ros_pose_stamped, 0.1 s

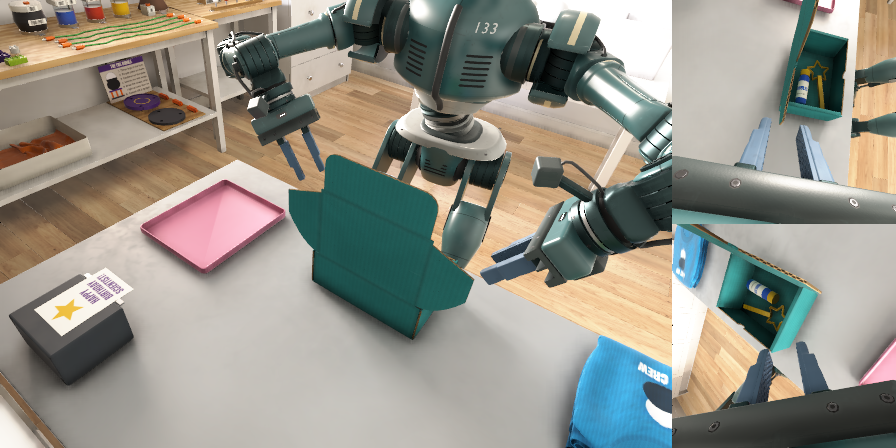R 464 -119 187, 6 58 -82, 54 -70 -45, 29. L 578 238 229, -6 -57 -82, -99 11 0, 31. Base. Camera 1028 227 600, -69 -35 -63, -49 87 6
right_pose: {position: {x: 0.4639, y: -0.1190, z: 0.1865}, orientation: {x: -0.916, y: -0.262, z: -0.115, w: 0.281}}
right_gripper: {position: 0.0292}
left_pose: {position: {x: 0.5785, y: 0.2383, z: 0.2290}, orientation: {x: 0.635, y: -0.712, z: 0.200, w: 0.222}}
left_gripper: {position: 0.0306}
base: {forward: 0.0000, left: 0.0000, turn_left: 0.000}

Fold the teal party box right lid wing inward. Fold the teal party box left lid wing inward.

right_pose: {position: {x: 0.4695, y: -0.1383, z: 0.1940}, orientation: {x: -0.868, y: -0.366, z: -0.164, w: 0.293}}
left_pose: {position: {x: 0.5786, y: 0.2384, z: 0.2287}, orientation: {x: 0.635, y: -0.712, z: 0.201, w: 0.222}}
